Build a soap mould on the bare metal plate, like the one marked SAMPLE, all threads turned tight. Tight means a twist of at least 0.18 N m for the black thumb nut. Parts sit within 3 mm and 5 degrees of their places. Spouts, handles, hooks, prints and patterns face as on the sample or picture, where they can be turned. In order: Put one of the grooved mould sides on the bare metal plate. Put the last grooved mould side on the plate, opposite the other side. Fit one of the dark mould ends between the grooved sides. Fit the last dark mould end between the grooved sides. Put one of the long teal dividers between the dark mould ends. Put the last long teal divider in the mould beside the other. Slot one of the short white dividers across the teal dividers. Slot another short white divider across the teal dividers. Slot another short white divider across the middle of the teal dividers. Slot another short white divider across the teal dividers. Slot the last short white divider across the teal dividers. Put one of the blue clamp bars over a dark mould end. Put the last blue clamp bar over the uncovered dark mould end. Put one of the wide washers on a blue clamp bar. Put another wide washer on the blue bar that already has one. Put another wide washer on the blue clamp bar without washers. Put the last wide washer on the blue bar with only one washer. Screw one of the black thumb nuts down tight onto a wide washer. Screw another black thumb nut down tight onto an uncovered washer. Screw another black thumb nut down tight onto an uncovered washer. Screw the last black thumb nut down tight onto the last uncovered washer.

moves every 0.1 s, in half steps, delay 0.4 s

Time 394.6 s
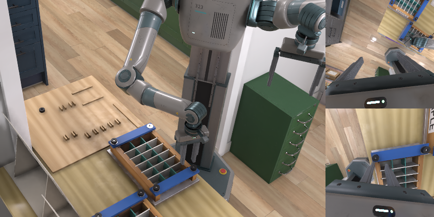C541 R547842567500600499405500468038e482781623 L622722542500600500404500529128e685667598

R336488593502516501500
R336490593502516501500
R336492593502518501500
R335496595502518501500
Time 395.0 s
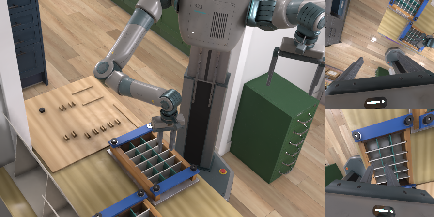C541 R523839581500600499403500477038e459782636 L621722542500600500404500529128e685668598

R336496593502518501500
R338498594500518500500e405438642
R339502592500516500500e416430643
R339504592500516500500e427424640
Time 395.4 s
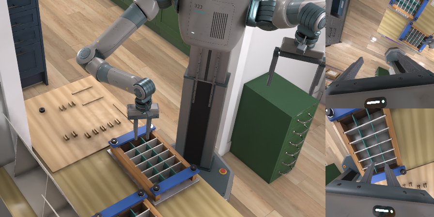C541 R497837595500600499401500486038e438779656 L621722542500600500404500529128e685668598

R339506592502516501500
R339510592502518501500
R337512591500518500500
R339514592500518500500
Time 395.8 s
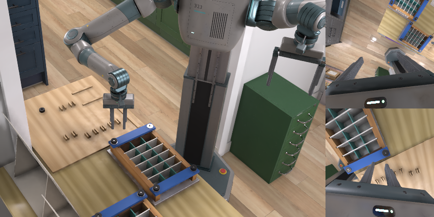C541 R471837609500600500400500496038e422770680 L621722542500600500404500529128e685668598

R339516592499518502500
R339518592499516502500
R339520592499516502500
R340520591499518502500
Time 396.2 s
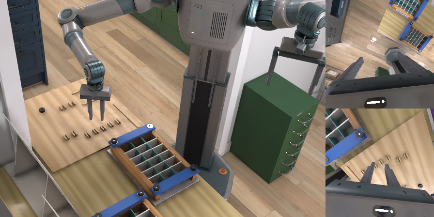C541 R449839622500600500400500504038e413757701 L621722542500600500404500529128e685668598

R340522591499518502500
R341522589501518503500
R344530588501516503500
R353540584501516503500
